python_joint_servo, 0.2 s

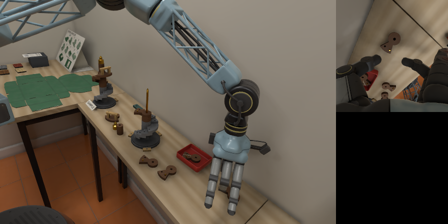R joints 34 62 -40 78 39 53 84, 479 -689 57, -6 -6 -100, -97 -25 7, 51, tips 0 -40 164, 30 120 161, 0 35 160, -30 125 157. Torso joints 524. Camera -22 -760 550, 74 44 -50, 55 -83 9
arm.servo_j([0.592, 1.087, -0.706, 1.362, 0.686, 0.917, 1.466])
arm.gripper.move(0.051)
arm.move_thumb(0.000, -0.040, 0.164)
arm.move_index(0.030, 0.120, 0.161)
arm.move_middle(0.000, 0.035, 0.160)
arm.move_ring(-0.030, 0.125, 0.157)
torso.move(0.524)

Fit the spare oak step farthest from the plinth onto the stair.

arm.servo_j([0.607, 1.112, -0.710, 1.321, 0.683, 0.945, 1.490])
arm.gripper.move(0.049)
arm.move_thumb(0.000, -0.042, 0.166)
arm.move_index(0.030, 0.125, 0.157)
arm.move_middle(0.000, 0.035, 0.159)
arm.move_ring(-0.030, 0.126, 0.157)
